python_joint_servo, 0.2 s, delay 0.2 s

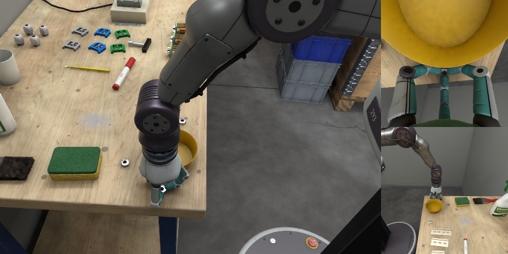R joints -2 72 79 29 -141, 489 13 1, 0 0 -100, -79 61 0, 12, tips 0 -13 110, 11 6 111, -11 6 111. Torso joints 799. Camera 444 342 544, -1 -68 -73, -100 -4 5
arm.servo_j([-0.028, 1.259, 1.374, 0.510, -2.453])
arm.gripper.move(0.012)
arm.move_thumb(0.000, -0.013, 0.110)
arm.move_index(0.011, 0.006, 0.111)
arm.move_middle(-0.011, 0.006, 0.111)
torso.move(0.799)

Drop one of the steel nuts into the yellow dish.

arm.servo_j([-0.028, 1.219, 1.397, 0.528, -2.396])
arm.gripper.move(0.000)
arm.move_thumb(0.000, -0.009, 0.108)
arm.move_index(0.005, 0.003, 0.106)
arm.move_middle(-0.005, 0.003, 0.106)
